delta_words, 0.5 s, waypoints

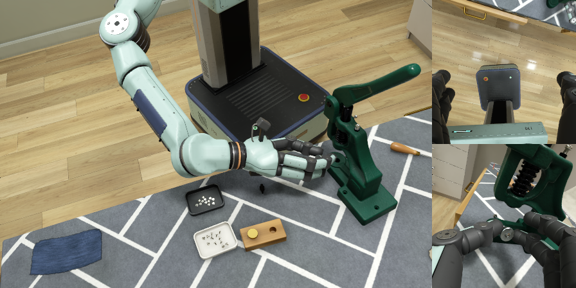R 144 747 549, 95 29 15, 24 -33 -91, 20, tips 0 -13 173, 15 39 178, -15 22 178. L 259 431 848, 0 100 0, -82 0 -57, 152, tips 0 92 177, 15 -91 178, -15 -91 178. Camera 811, -9 78 62, 99 11 0

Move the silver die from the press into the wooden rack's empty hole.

R left 63 up 13 near 68 tipnear 3 cw 11 tipleft 33 close 15t500507497i500501501m500489497 L right 0
